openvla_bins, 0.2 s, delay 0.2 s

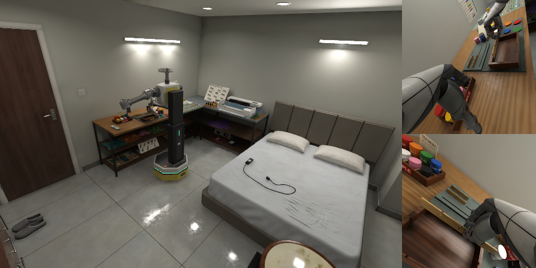R -828 -352 3088, -3 91 42, -79 -27 55, 0, tips 17 44 134, 24 58 133, 7 58 132, -11 43 72. L -1048 -299 2803, -5 90 43, 9 43 -90, 104, tips 9 10 133, 25 -112 135, 6 -113 135, -11 -113 131. Base. Camera 1179, 5 -90 -43

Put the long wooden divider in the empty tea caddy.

129 138 131 128 128 128 0 128 128 128 128 128 128 128 128 128 128 128 128 128 128 128 128 128 128 255 128 128 128 128 128 128 128 128 128 128 128 128 128 128 128
